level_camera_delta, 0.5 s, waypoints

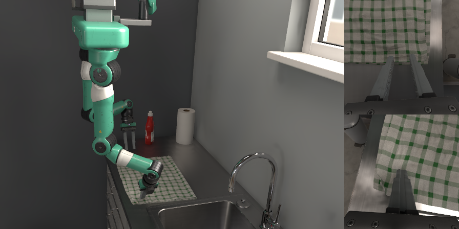R -87 909 1437, -22 85 49, 91 0 41, 0. L -188 839 1817, 16 91 -38, -93 0 -38, 32. Base. Camera 927, 2 33 94, 100 -6 0

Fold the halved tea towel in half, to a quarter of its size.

R505464508
